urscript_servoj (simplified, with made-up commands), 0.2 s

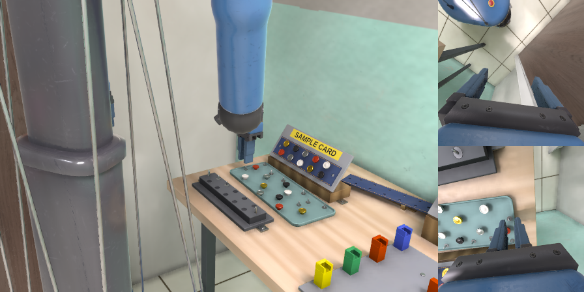R joints -16 15 76 0 -91 51, 510 -89 45, 0 0 -100, 57 82 0, 19. L joints 24 -5 116 0 -112 -26, 371 341 136, 0 0 -100, 5 100 0, 94. Torso joints 736. Base. Camera -652 -490 617, 84 36 -40, 40 -92 2
right: servoj([-0.2862, 0.2653, 1.3220, 0.0013, -1.5897, 0.8941])
right: rq_move(205)
left: servoj([0.4108, -0.0786, 2.0314, 0.0056, -1.9518, -0.4570])
left: rq_move(0)
set_torso([0.736])
set_base([0.000, 0.000, 0.0000])

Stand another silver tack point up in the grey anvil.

right: servoj([-0.2851, 0.2641, 1.3006, 0.0013, -1.5668, 0.8931])
set_base([0.000, 0.000, -0.0001])
